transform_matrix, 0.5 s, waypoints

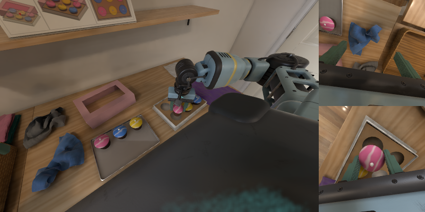R 366 -315 90, 0 0 -100, 65 76 0, 53. L 422 270 256, 0 0 -100, -1 100 0, 110. Base. Head -35 50. Camera 144 -45 511, 53 -37 -77, -57 -82 0
right matrix: -0.760 0.650 0.001 0.366 0.650 0.760 0.001 -0.315 -0.001 0.001 -1.000 0.090; gripper: 0.053
left matrix: -1.000 -0.010 -0.001 0.422 -0.010 1.000 -0.005 0.270 0.001 -0.005 -1.000 0.256; gripper: 0.110
base: 0.000 0.000 0.000
head: -0.611 0.873

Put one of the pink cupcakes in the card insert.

right matrix: -0.758 0.652 0.005 0.367 0.652 0.758 0.001 -0.315 -0.003 0.004 -1.000 0.076; gripper: 0.052
left matrix: -1.000 -0.010 -0.001 0.422 -0.010 1.000 -0.004 0.270 0.001 -0.004 -1.000 0.256
